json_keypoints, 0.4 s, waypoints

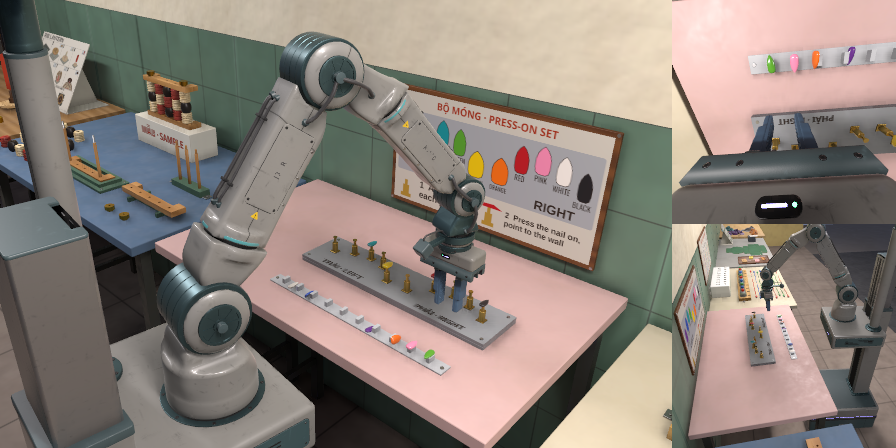R 517 -83 913, 0 0 -100, -14 99 0, 30. Base. Camera -279 -731 1581, 56 69 -45, 78 -63 1
{"arm": {"points": [516.9, -83.3, 1032.9, 520.7, -108.0, 913.0, 514.0, -58.7, 912.9]}, "base": [0.0, 0.0, 0.000]}

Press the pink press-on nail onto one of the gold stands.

{"arm": {"points": [443.1, -70.6, 1003.7, 446.5, -95.2, 883.7, 439.9, -45.9, 883.7]}, "base": [0.1, 0.0, 0.000]}
